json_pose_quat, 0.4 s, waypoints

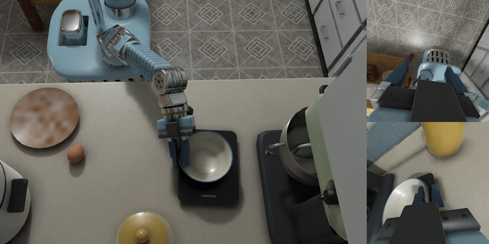R 309 -849 986, 11 -87 -47, -95 5 -32, 21. L 425 202 945, 0 0 -100, 0 -100 0, 94. Camera 264 -1136 1887, 6 41 -91, 100 -5 4
{"right": {"position": [0.309, -0.849, 0.986], "rotation": [0.262, 0.528, -0.677, 0.441], "gripper": 0.021}, "left": {"position": [0.425, 0.202, 0.945], "rotation": [0.001, -1.000, 0.000, 0.000], "gripper": 0.094}}

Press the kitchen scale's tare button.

{"right": {"position": [0.309, -0.850, 0.985], "rotation": [0.262, 0.528, -0.677, 0.440], "gripper": 0.034}, "left": {"position": [0.424, 0.202, 0.945], "rotation": [0.000, -1.000, 0.000, 0.000]}}
